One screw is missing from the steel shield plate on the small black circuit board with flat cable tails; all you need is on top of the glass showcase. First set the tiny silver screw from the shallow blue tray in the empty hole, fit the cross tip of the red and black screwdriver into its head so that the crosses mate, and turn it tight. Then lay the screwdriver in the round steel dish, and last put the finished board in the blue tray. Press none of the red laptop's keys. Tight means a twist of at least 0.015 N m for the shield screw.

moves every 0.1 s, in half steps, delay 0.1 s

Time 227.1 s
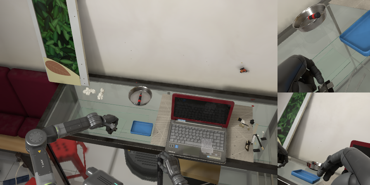C548 R506834436451557566502425567020t515529625i524564626m506564625r490540566l479539560e578831327 L443856499513599494456500410011t517472607i518436608m506456571r490459564l479461557e361789438

Lm500500497r500500497l500500498
L499494499m500500497r500499498l500499498
L500474500e500484497
L507454498499500499500e507472498
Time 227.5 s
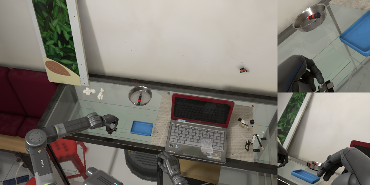C548 R506834436451557566502425567020t515529625i524564626m506564625r490540566l479539560e578831327 L443855499513599494456500410011t517472607i518436608m506456568r490459560l479460555e361789438

L537448496499494499500
L566456491497490497500
L590468489498486496500
L597478490498486496500
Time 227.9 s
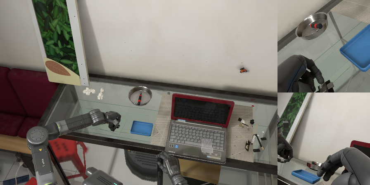C548 R506834436451557566502425567020t515529625i524564626m506564625r490540566l479539560e578831327 L450847499514599493459500409011t517472607i518436608m506456566r490459559l479459554e366783439

L599486488498486496500e583486517
L596486489498484496500e584488513
L596484489500484494500e589490510
L592488487500486494500e585498506
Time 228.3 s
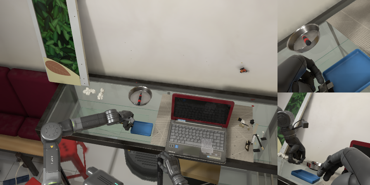C548 R506834436451557566502425567020t515529625i524564626m506564625r490540566l479539560e578831327 L470843497517598493469499405011t517472607i518436608m506456566r490459559l479459554e383781443

L582502489500488494500e579504503
L565518490498490496500
L537530493
L511532497
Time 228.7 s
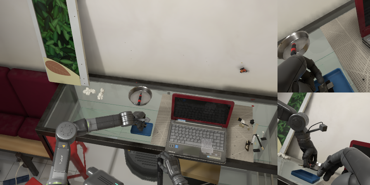C548 R507834436451557566502425567020t515529625i524564626m506564625r490540566l479539560e578831327 L487844495521598494477499403011t518472607i518436608m506456566r490459559l479459554e399782444

L497522500
L496508499501500499500
hold
hold
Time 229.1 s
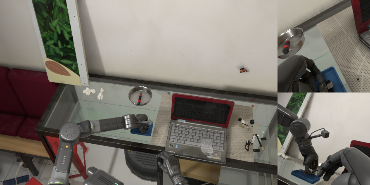C548 R506834436451557566502425567020t515529625i524564626m506564625r490540566l479539560e578831327 L489849495522597494478499403011t518472607i518436608m506456566r490459559l479459554e401785444

hold
L497502497
L497504497
L496508499
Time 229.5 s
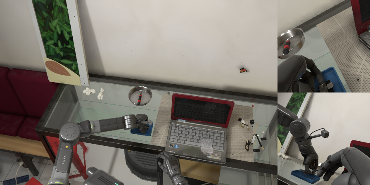C548 R506834436450557566502425567020t515529625i524564626m506564625r490540566l479539560e578831327 L489849495522597495478500403011t518472607i518436608m506456566r490459559l479459554e401785444

L497510497
L497510497
L497510497501498499500
L497508497
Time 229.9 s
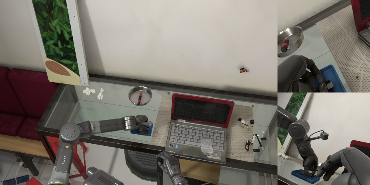C548 R506834436451557566502425567020t515529625i524564626m506564625r490540566l479539560e578831327 L489851494522597495478500402011t518472607i518436608m506456566r490459559l479459554e401786445

L497506497
hold
hold
Lt500499499i500502499
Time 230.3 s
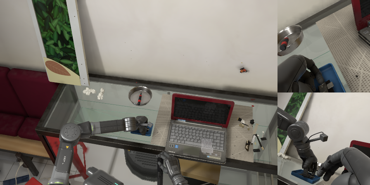C548 R506834436451557566502425567020t515529625i524564626m506564625r490540566l479539560e578831327 L489852494522597495479500402010t518472607i518436608m506456566r490459559l479459554e400786445

L497498500t499500500i500501500
Lt500501500i500499500
Lt500502500i500498500
Lt500503501i500497500
